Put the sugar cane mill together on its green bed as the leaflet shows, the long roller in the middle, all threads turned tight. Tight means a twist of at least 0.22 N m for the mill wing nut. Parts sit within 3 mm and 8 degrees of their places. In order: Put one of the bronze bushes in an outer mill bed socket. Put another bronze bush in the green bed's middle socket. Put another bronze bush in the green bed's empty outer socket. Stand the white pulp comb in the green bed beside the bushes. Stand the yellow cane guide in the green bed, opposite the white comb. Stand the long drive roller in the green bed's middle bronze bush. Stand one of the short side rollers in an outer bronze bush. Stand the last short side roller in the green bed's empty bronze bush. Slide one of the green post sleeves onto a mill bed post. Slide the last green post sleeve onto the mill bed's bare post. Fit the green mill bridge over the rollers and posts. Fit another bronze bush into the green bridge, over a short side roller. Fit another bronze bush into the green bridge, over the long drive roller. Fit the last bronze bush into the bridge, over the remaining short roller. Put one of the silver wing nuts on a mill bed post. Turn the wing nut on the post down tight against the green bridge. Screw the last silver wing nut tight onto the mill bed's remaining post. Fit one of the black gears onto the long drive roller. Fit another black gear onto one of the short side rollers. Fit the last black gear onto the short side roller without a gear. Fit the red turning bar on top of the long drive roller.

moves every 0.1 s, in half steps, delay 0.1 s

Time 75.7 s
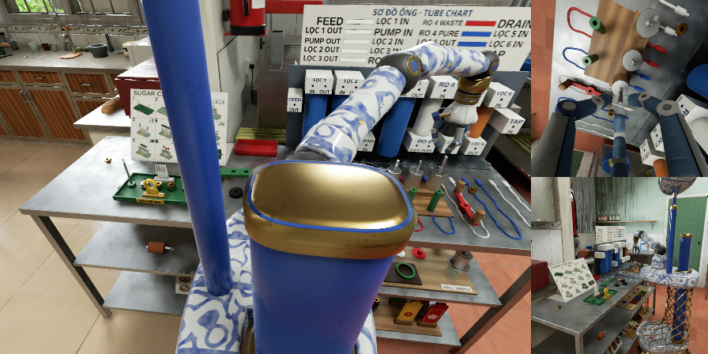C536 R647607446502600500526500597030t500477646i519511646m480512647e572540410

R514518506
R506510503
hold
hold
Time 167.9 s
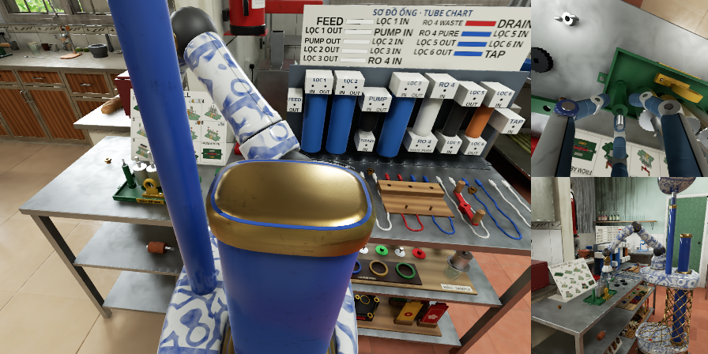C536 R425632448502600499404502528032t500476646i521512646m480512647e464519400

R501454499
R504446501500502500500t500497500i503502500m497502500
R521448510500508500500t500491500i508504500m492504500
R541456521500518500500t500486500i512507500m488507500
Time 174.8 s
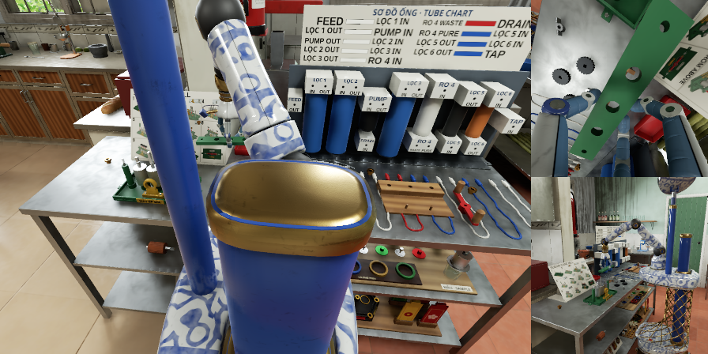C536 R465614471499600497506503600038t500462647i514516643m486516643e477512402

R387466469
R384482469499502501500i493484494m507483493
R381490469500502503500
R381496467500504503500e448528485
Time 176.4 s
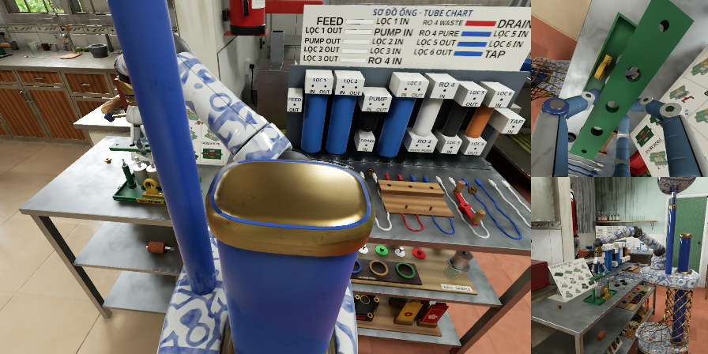C536 R400612453498600497511503599038t500462647i514516643m486516643e451529394

Ri495483494m505482494
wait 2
R501500499500502503500
R503510497
R501526499
R501538499
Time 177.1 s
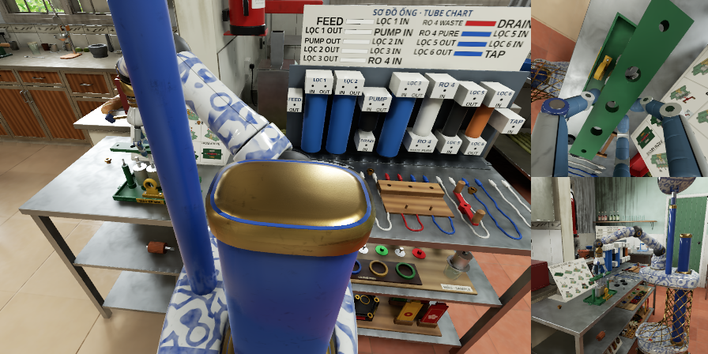C536 R400613453497600497511503599038t500462647i515515643m485515643e451528394

R501532499
R501516499i496483495m504482494
hold
R503496500
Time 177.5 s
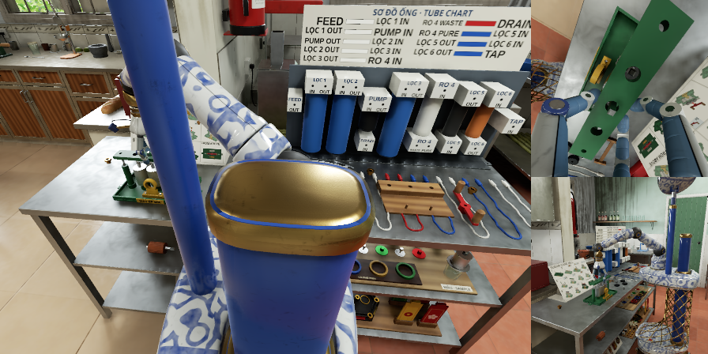C536 R400621453497600497511503599038t500462647i515515643m485515643e450531395

hold
hold
hold
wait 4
R500498500
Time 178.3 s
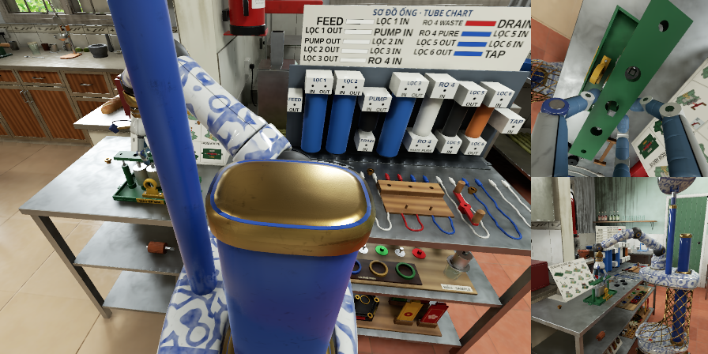C536 R400621453497600497511503599038t500461647i515515643m485515643e450531395

R499502499t500528490i497483495m503482495
R499506499
R500506500500498500500
R503506500
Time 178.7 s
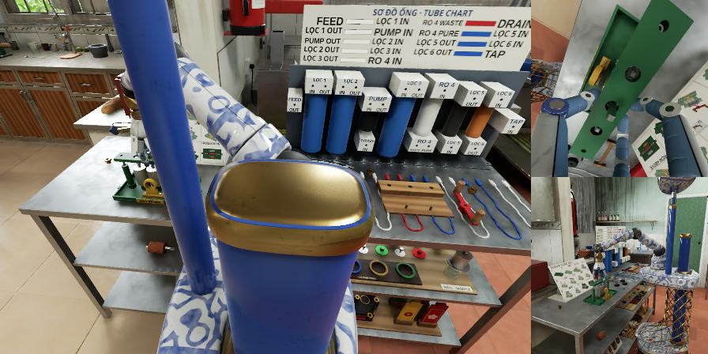C536 R399623453497600497511503599038t500462647i515515643m485515643e449532395

R501508499500500503500
R501514499
R501518499
R500514500
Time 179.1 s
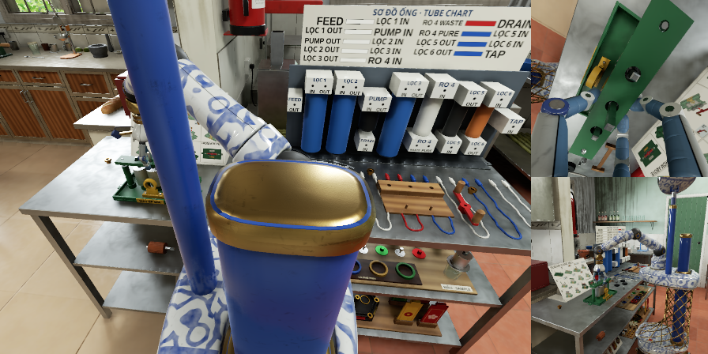C536 R400627453496600497511503599038t500462647i515515643m485515643e449533396

R501508499
hold
hold
Ri498483495m502482495
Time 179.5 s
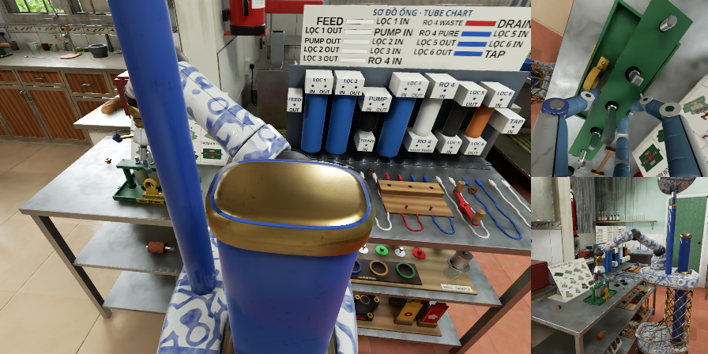C536 R400630453496600497511503599038t500462647i515515643m485515643e448534396

hold
R500498500t500521493i496490496m504489496
Rt500507498i499496499m501496499
R501498499500500500500t500499500i501500500m499500500
Rt500499500i502500500m499500500
R501498499t500499500i502501500m498501500
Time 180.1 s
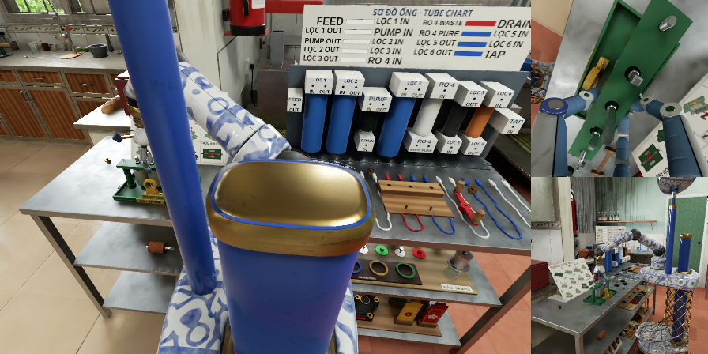C536 R400630453496600498511503599041t500459647i515516643m485516643e448534396

Rt500499500i503500500m497500500
Rt500495499i508503501m491503501
Rt500490499i521508502m479508502
Ri525508503m475508503
Rt500496500i517505502m483505502
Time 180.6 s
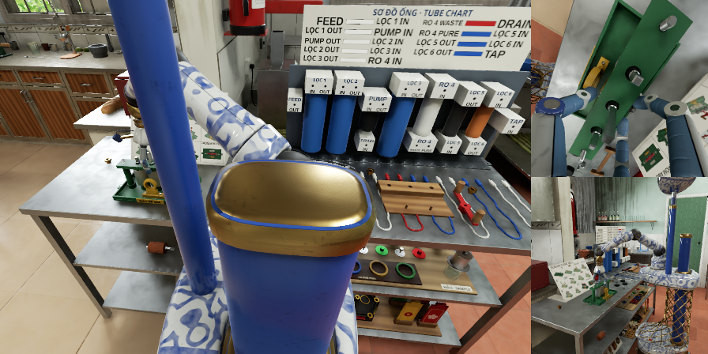C536 R400630453496600497511503599056t500454647i524520644m476520644e448534396

Rt500501500i507501501m493501501
Rt500504500
Rt500503500
hold
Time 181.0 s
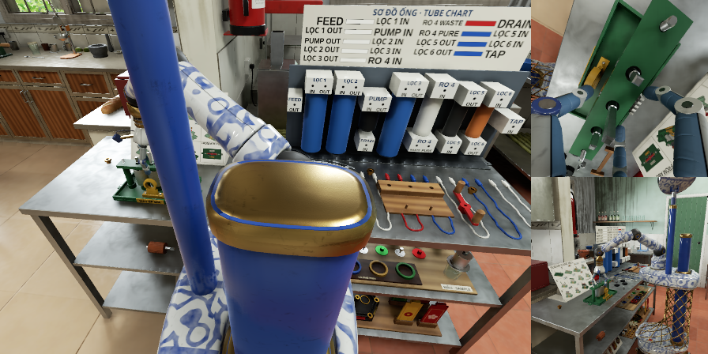C536 R400630453496600497511503599080t500451647i540524646m459524646e448534396

hold
R500496500
R500488500i501500500
R500476500
R500462500
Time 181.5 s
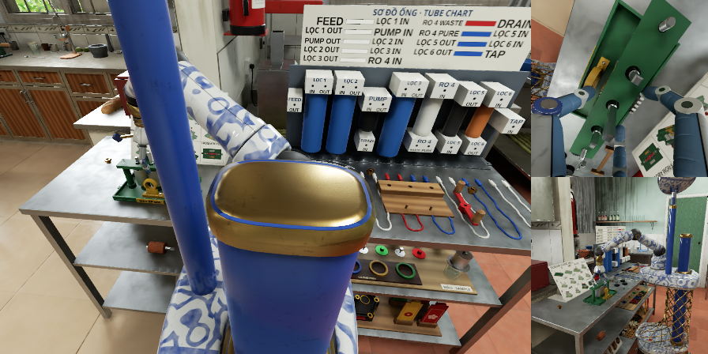C536 R400629453496600497511503599078t500453647i540524646m460524646e449534396

R500452500
R500446500
R501446499
R503444500
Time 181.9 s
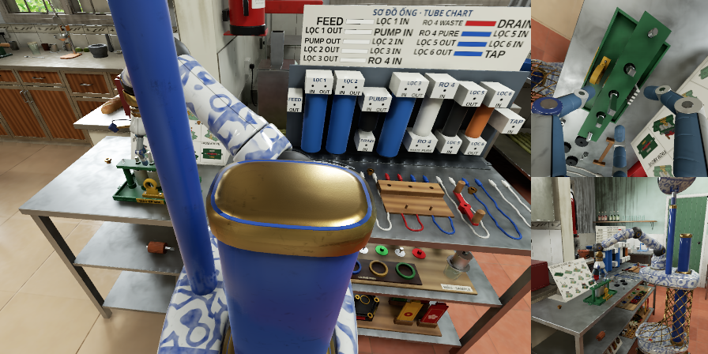C536 R400619453496600498511503599079t500453647i541524646m460524646e450530395

R514446503e510478487
R533450504500502500500t500503500i498498500m502498500
R565464505500504500500t500508500i493496500m507495500
R599476511499504499500t500512500i490494500m510494500
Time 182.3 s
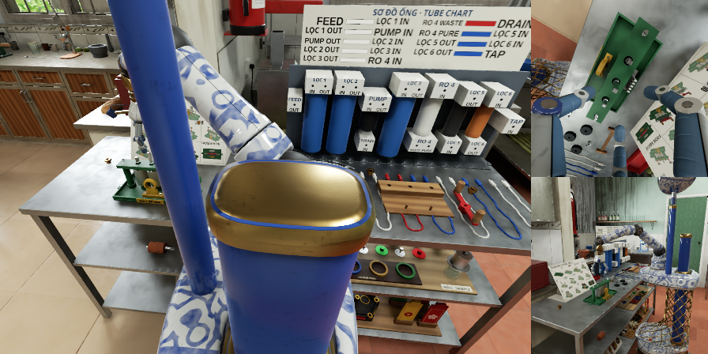C536 R403608453496600498511503599078t500453647i541524646m460524646e453524393

R620486515499506499500t500512500i490494500m510494500
R630496514500506497500
R636498514500508497500t500506498i493496498m508496498
R637498515500508497500t500502500i499500500m501499500
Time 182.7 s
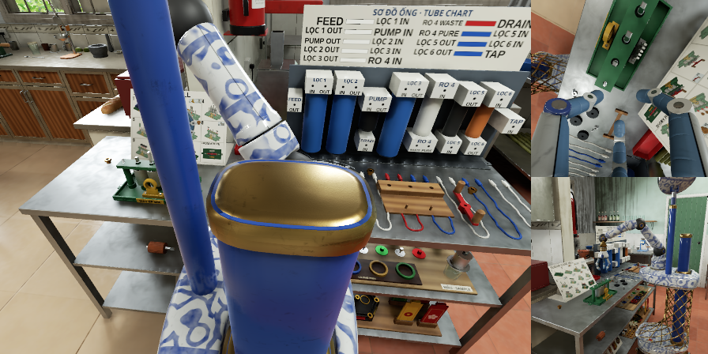C536 R427605456496600498515502599053t500467647i530517646m470517646e465512391

R636498516500508497500t500501500i499500500m501499500
R634500515499510499500t500508498i490494497m510494497
R637500515497510497500t500501501i499499501m501500501e542482505
R636498516499510496500t500503499i496498499m504498499e538488507
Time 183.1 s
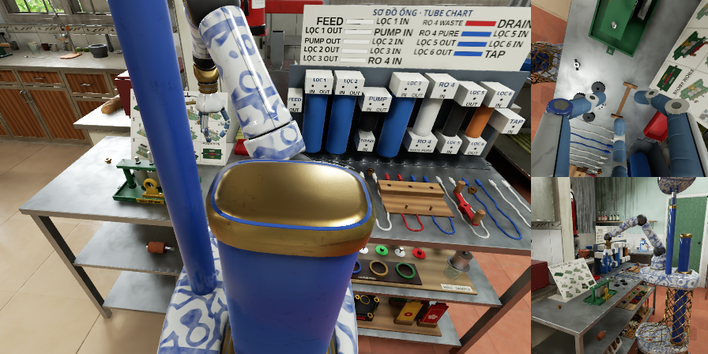C536 R457604460496600499522502598044t500471646i526515645m475514646e478504391

R634498515500510497500t500497502i503502502m496502502e540490511
R634498515500510497500t500498501
R634500515500510497500
R634500515500512497500t500499500
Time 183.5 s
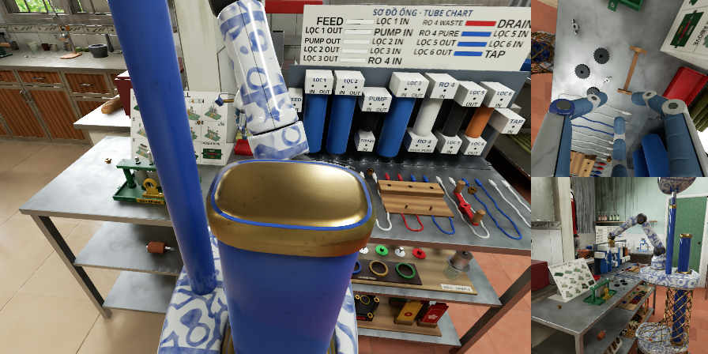C536 R487604464497600499529502596042t500471647i525515646m475514646e487502393

R633500514500512497500
R633500514500510497500
R634502515500510497500
R634502515500512497500
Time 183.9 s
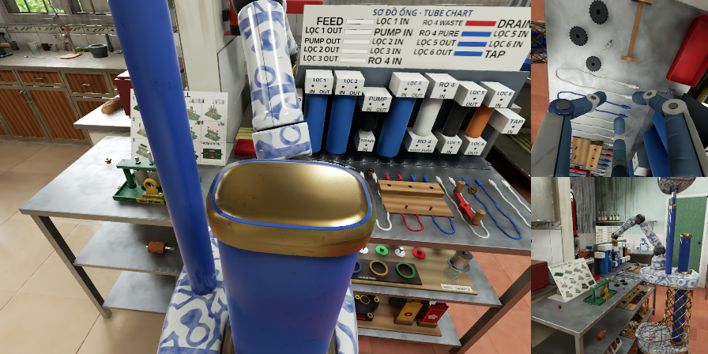C536 R516604467498600499537502593044t500470647i526515647m474514647e497503399

R633506514501512499500e544526541
R632510515501510499500
R633516514500510497500
R633520514501510496500
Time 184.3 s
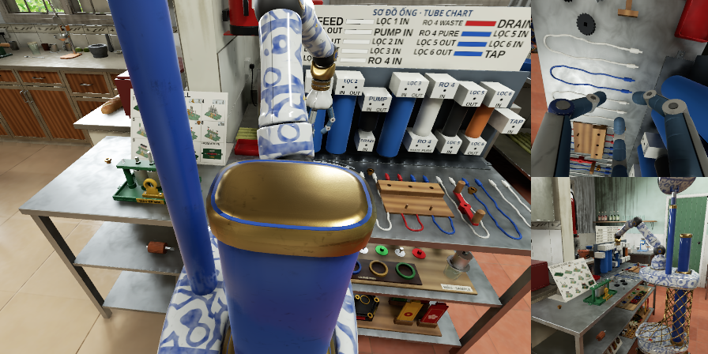C536 R545606471498600499545502590044t500470647i526515647m474514647e507509409

R632526515503510497500
R629534515503508497500
R627544514501508499500
R622554514501508499500
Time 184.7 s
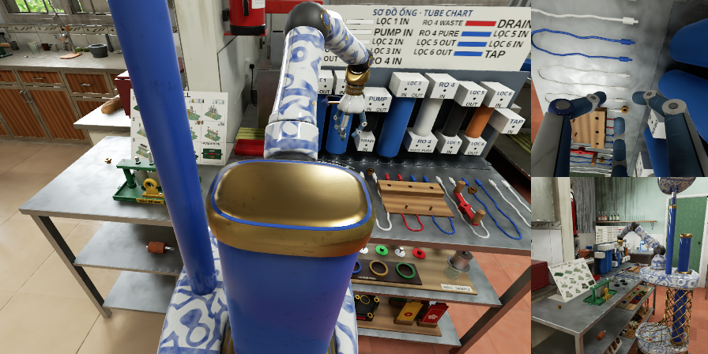C536 R574611474499600499551501586044t500470647i526515647m474514647e523520419

R612570512503508497500
R598586512503508497500
R574594511503506497500e558592518
R548596508503504497500e540582514
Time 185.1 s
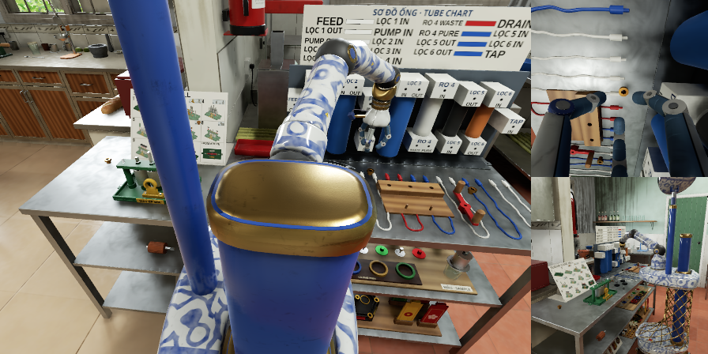C536 R599626477499600499556501583044t500470647i526515647m474514647e542539425

R523580506
R508558503
R500534503501502499500
R499516501
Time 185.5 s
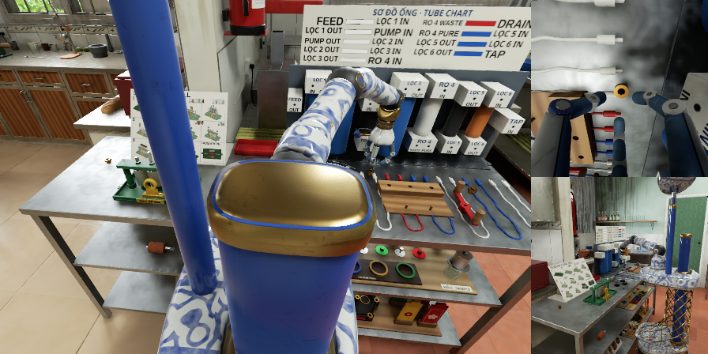C536 R606643478500600499558501582044t500470647i526515647m474514647e549553427

R499506501
hold
hold
hold
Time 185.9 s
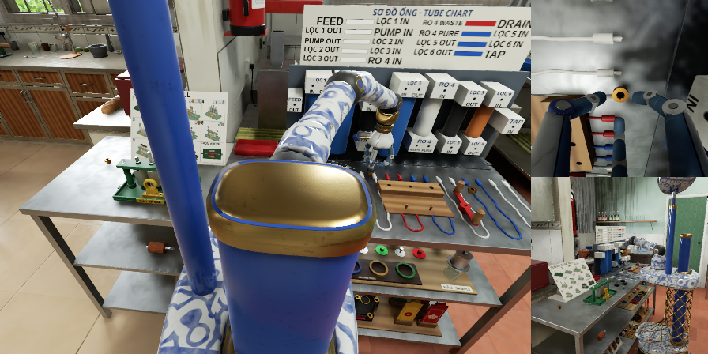C536 R606646478500600500558500581044t500470647i526515647m474514647e549555427

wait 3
R500504500
R497510500501500501500
R496524501
R496534501501498501500
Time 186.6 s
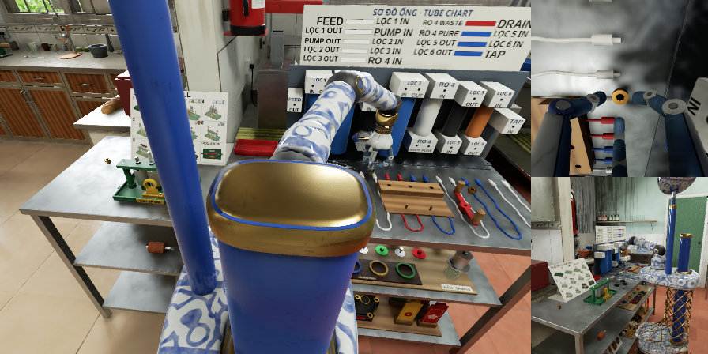C536 R605647478500600500558500581044t500470647i526515647m474514647e549555427

R499528501
R500514500
R499506499
hold
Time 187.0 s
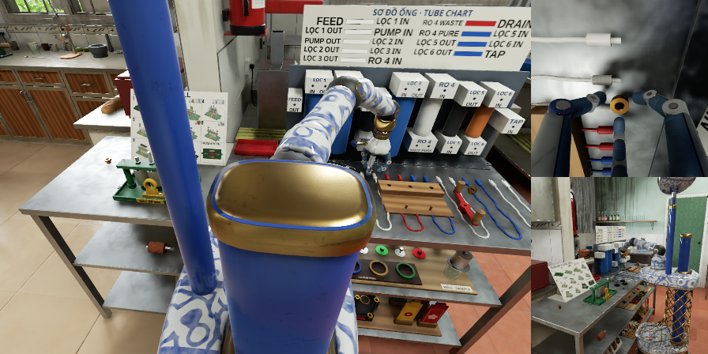C536 R605652478499600500558500582044t500470647i526515647m474514647e550558427

hold
Rt500503500i498499500m503499500
Rt500505500i496497500m505498500
Rt500505500
Rt500505500i496497500m505497500
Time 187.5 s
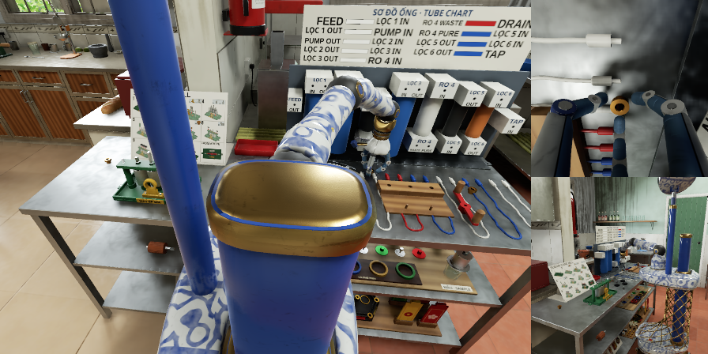C536 R605653478499600501558500582038t500473647i523513647m477513647e550558427

Rt500505500i496498500m504497500
Rt500505500i496498500m504497500
Rt500505500i496498500m505497500
Rt500505500i496498500m505497500
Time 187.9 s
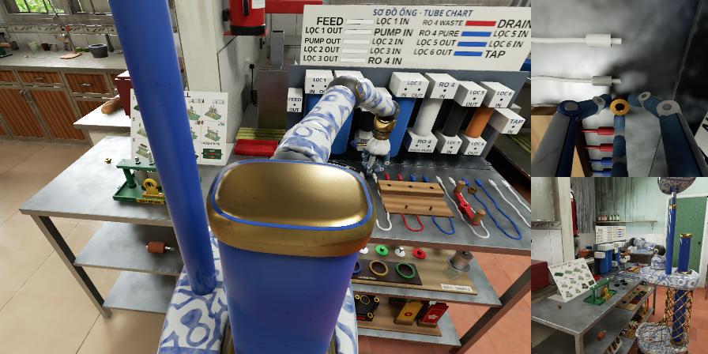C536 R605653478499600501558500582027t500479647i519511647m482510647e550558427

Rt500501500i499500500m501500500
Rt500505498i494497497m506497497
Rt500509496i489493494m511494494
Rt500511494i486491492m514492492
R500498500
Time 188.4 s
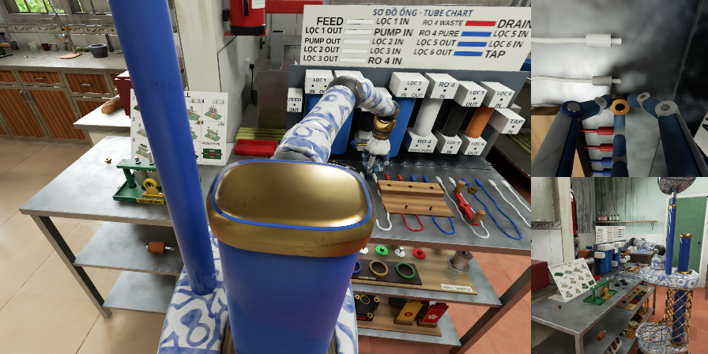C536 R605653478499600501558500582023t500481647i518510646m484509647e550558427

R500490500
R500480500i487493494
R500476500t500510496
R500476500
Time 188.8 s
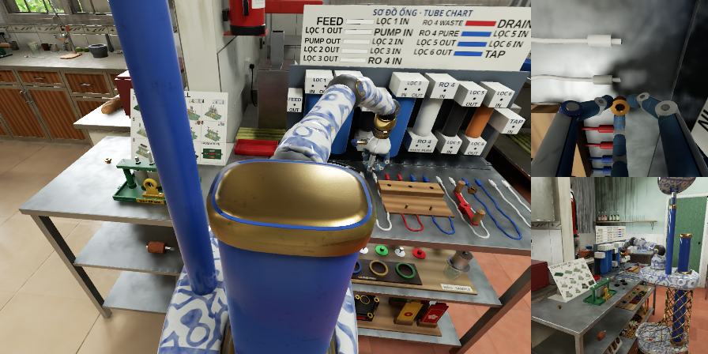C536 R605651478499600501558500582022t500481646i517510646m484509646e550557427

R500486500
hold
hold
R500496500
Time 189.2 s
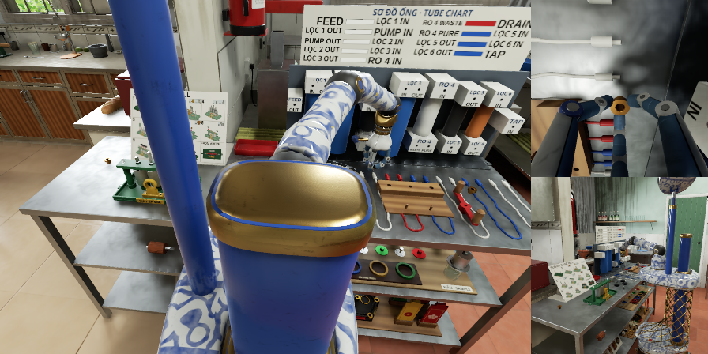C536 R605648478499600501558500582022t500481646i517510646m484509646e549555427

R500488500
R497472500500496500500
R492454500500494500500
R476430496500490500500
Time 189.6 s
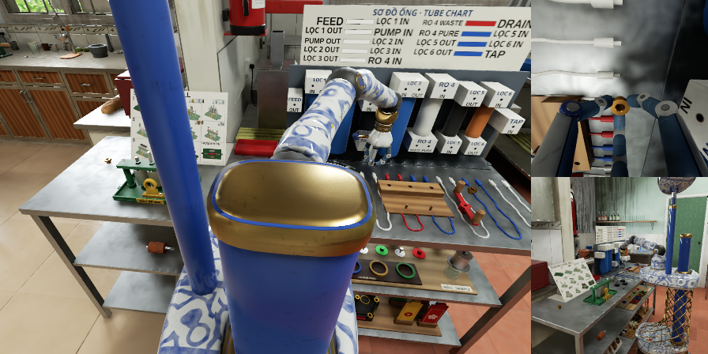C536 R604643478499600501556500583022t500481646i517510646m484509646e549553427

R459412493499484499500
R433410490499480499500e436412490
R411416488499478501500e424408483
R394430485499474501500
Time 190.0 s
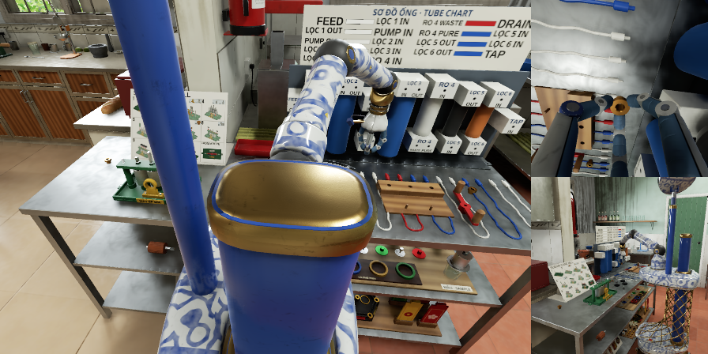C536 R593626477500600501545499589022t500481646i517510646m484509646e540537425

R384444484497472500500
R378456484497470500500
R377464482499468501500
R377472482499468501500
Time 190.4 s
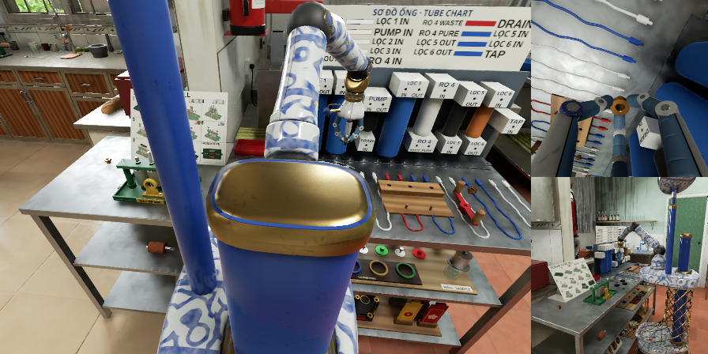C536 R568614473501600501525499597022t500481646i517510646m484509646e522518417

R375480484496468501500
R375486484496466501500i487492493
R375488484499464501500e446468461
R374490482499464501500
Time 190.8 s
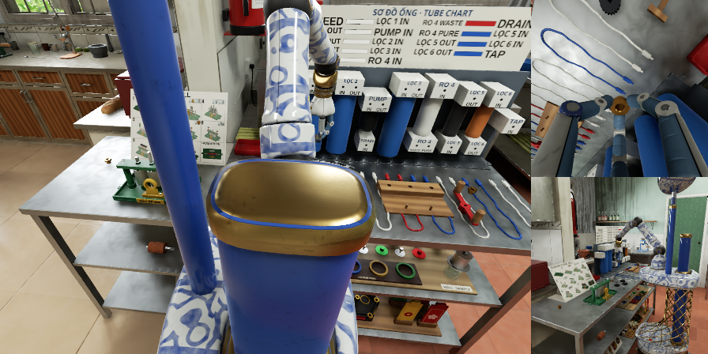C536 R542610469500600501500499600022t500481646i517510646m484509646e510507408

R374494482499464501500
R378498484499464501500
R378500484499464501500
R377500482499466501500
